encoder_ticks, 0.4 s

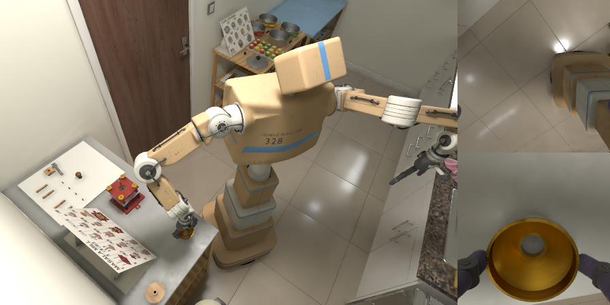R joints 25 72 -82 101 -37 -26 -6, 175 -452 79, 0 -1 -100, -35 94 -1, 75, tips 0 -47 146, 0 44 147. L joints 125 -13 104 91 84 34 -76, 385 414 504, 0 0 -100, 0 -100 0, 126, tips 0 75 146, 0 -74 147. Torso joints 745. Base. Camera 617 -527 1305, -54 28 -79, 34 93 10
2336,2869,1115,3198,1631,1756,1984,75,0,-47,146,0,44,147,3475,1902,3234,3088,3001,2437,1182,126,0,75,146,0,-74,147,745,0,0,2048

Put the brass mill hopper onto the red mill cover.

2271,3089,1090,3331,1741,1831,1927,60,0,-35,145,0,26,145,3474,1904,3235,3084,3001,2437,1184,126,0,75,146,0,-74,147,745,0,0,2048
